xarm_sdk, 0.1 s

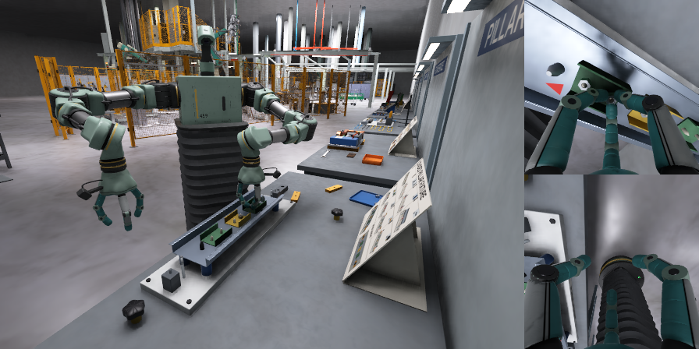R 542 -352 135, 0 1 -100, -96 -29 0, 69, tips 0 -42 147, 37 21 147, -37 21 146. L 484 47 87, 1 0 -100, 99 16 1, 11, tips 0 13 146, 12 -7 146, -12 -7 146. Base. Camera 1271 -224 492, -88 35 -33, 37 93 1
right.set_servo_cartesian([542.2, -352.5, 134.6, 179.9, 0.4, -73.4])
right.set_gripper_position(411)
right.move_thumb(0.0, -42.3, 146.6)
right.move_index(36.6, 21.1, 146.7)
right.move_middle(-36.7, 21.4, 146.3)
left.set_servo_cartesian([484.3, 47.5, 86.7, 179.7, 0.0, 99.4])
left.set_gripper_position(67)
left.move_thumb(0.0, 12.7, 146.1)
left.move_index(11.9, -7.3, 145.8)
left.move_middle(-12.3, -7.0, 145.9)
base.move(0.0, 0.0, 0.0)

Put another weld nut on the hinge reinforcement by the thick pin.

right.set_servo_cartesian([542.2, -352.3, 134.8, 179.9, 0.3, -73.4])
right.set_gripper_position(412)
right.move_thumb(0.0, -42.7, 146.5)
right.move_index(36.7, 21.4, 146.6)
right.move_middle(-36.7, 21.6, 146.3)
left.set_servo_cartesian([484.8, 47.7, 88.7, 179.7, 0.0, 99.4])
left.set_gripper_position(0)
left.move_thumb(0.0, 3.2, 141.6)
left.move_index(-0.3, 0.3, 138.5)
left.move_middle(-0.2, 0.3, 139.2)
base.move(0.0, 0.1, 0.0)
